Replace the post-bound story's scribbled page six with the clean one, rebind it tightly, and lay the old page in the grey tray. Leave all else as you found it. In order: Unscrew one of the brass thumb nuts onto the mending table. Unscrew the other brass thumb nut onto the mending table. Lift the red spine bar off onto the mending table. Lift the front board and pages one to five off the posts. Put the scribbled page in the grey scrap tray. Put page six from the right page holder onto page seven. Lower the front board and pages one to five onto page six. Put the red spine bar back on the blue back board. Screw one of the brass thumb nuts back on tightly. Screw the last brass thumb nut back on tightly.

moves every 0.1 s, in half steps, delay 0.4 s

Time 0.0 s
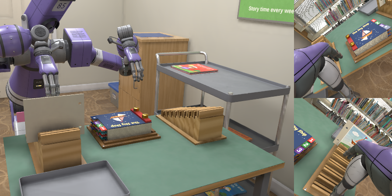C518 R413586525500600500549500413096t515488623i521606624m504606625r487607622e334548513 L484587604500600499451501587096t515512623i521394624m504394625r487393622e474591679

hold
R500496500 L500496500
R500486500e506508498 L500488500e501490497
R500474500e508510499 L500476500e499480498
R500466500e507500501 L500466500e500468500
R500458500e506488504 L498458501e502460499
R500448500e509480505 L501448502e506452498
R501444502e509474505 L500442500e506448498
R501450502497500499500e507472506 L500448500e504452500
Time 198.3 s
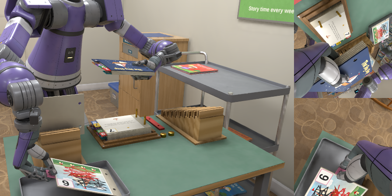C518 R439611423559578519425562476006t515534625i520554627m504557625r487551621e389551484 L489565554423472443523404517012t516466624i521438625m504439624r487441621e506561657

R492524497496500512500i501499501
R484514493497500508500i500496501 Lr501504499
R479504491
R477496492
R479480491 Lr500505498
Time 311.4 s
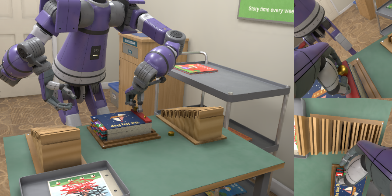C518 R435587503591542495458591502028t515526625i521568626m504569625r488569621e361577557 L492614557501600500556500417018t516476607i517430608m506456574r490460566e532544594

L500498500499430503500
hold
L498500501498498501500
hold
Lt501497500i501503500
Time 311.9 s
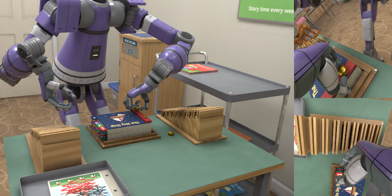C518 R435587503591542495458591502028t515526625i521568626m504569625r488569621e361577557 L492614557501600501600499508018t516476607i517430608m506456574r490460566e546547618

Lt501495500i501505500
L500500500500502500500i501505500
Lt500502500i500505500
L499500498500504500500i500505500
Lt500501499i500501499
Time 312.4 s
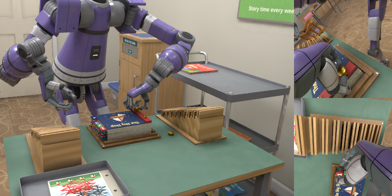C518 R435587503591542495458591502028t515526625i521568626m504569625r488569621e361577557 L492614557500600500599500512016t517475607i517431608m506456574r490460566e547547621

L500500500499510498500t500496498i500503498m500500498r500499499
L501502502499550498500m500500497r500500497
L498502501500594500500t500497499m500500497
L497500499502616499500t500497500i501504499m500500497r500500497
L498500501502618499500t500497499i501505498m500500497r500500497
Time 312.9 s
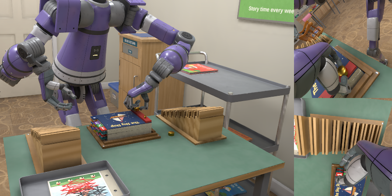C518 R435587503591542495458591502028t515526625i521568626m504569625r488569621e361577557 L492614557500600500600500509014t517475607i518436608m506456574r490460565e546547620

L499500503500618500500t499496499i501506498m500500497
L499500503500622500500t499496498m500500497r500500497
L499498503501622497500t499495498i501507497m500500497
L501500502501620497500t499494497i501508496m500500497r500499497
L501500502499622498500m500500497
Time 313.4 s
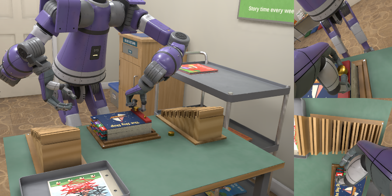C518 R435587503591542495458591502028t515526625i521568626m504569625r488569621e361577557 L492614557499600499569500428011t518472606i518436607m506456569r490460561e538546602

L501500502499622498500m500500497
L503498501499618498500m500499498r500499499
L502498499499620498500
L502498499500620500500e498452486
L502498499500622500500r500499499
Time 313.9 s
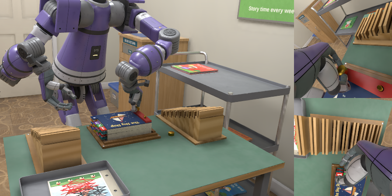C518 R435587503591542495458591502028t515526625i521568626m504569625r488569621e361577557 L492614558499600500466500406010t518472607i518436608m506456565r490459557e526541587

L502500499500618500500e519456503
L502500499500618500500e539482527
L502500499503618501500e565512560
L501500497503610501500e573526580
L500500500500570500500e550520560
